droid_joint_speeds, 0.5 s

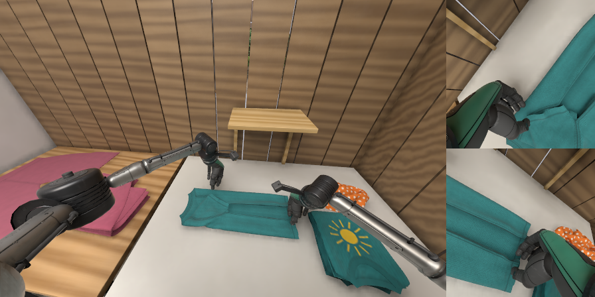R joints 42 45 -49 107 36 -83 55, 491 -180 837, -21 4 -98, 97 -14 -22, 23, tips 15 28 124, 21 66 125, 4 66 125, -13 66 122, -28 68 109. L joints 75 29 -74 73 63 -77 28, 578 123 871, -36 11 -93, -90 23 37, 22, tips 15 -28 124, 21 -66 125, 4 -65 125, -12 -66 122, -28 -68 110. Torso joints 269. Base. Camera 135 14 1344, 83 13 -54, 15 -99 -1

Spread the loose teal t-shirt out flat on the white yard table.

[-0.02, 0.03, -0.02, -0.04, -0.20, 0.38, -0.15, 0.76, 0.000, 0.000, 0.000, 0.000, 0.000, 0.000, 0.000, 0.000, 0.000, 0.000, 0.000, 0.000, 0.000, 0.000, 0.000, -0.07, 0.27, 0.02, 0.46, -0.35, 0.08, 0.59, 0.76, 0.000, 0.000, 0.000, 0.000, 0.000, 0.000, 0.000, 0.000, 0.000, 0.000, 0.000, 0.000, 0.000, 0.000, 0.000, 0.000, 0.000, 0.000, 0.000]
